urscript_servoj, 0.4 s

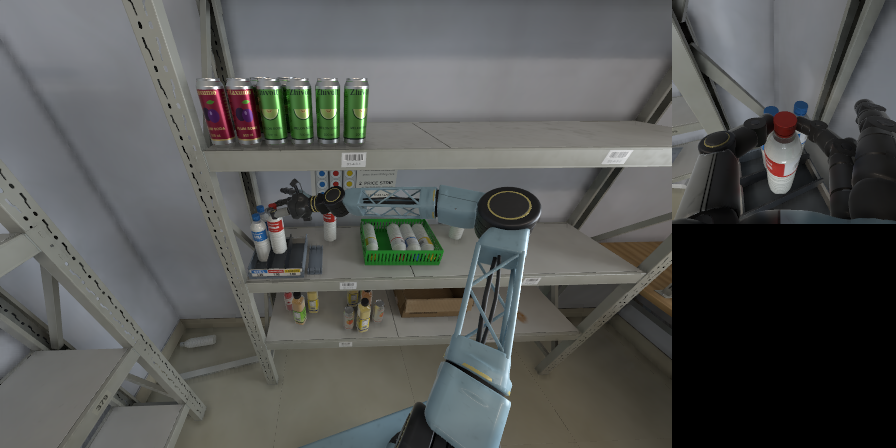R joints 53 61 84 106 -4 7 30, 843 207 1199, 56 78 -27, 81 -58 0, 22, tips 0 -22 175, 30 100 175, 0 22 177, -30 100 175. Torso joints 480. Base. Head -15 34. Camera 26 180 1651, 80 -22 -56, -27 -96 0
servoj([0.9239, 1.0685, 1.4702, 1.8518, -0.0746, 0.1136, 0.5162])
rq_move(219)
set_thumb([0.000, -0.022, 0.175])
set_index([0.030, 0.100, 0.175])
set_middle([0.000, 0.022, 0.177])
set_ring([-0.030, 0.100, 0.175])
set_torso([0.480])
set_base([0.000, 0.000, 0.0000])
set_head([-0.2699, 0.5945])

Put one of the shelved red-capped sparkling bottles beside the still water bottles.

servoj([0.8661, 1.1018, 1.4388, 1.7174, -0.0826, 0.1860, 0.4953])
rq_move(244)
set_thumb([0.000, 0.007, 0.161])
set_middle([0.000, -0.021, 0.153])
set_base([0.000, 0.000, 0.0002])
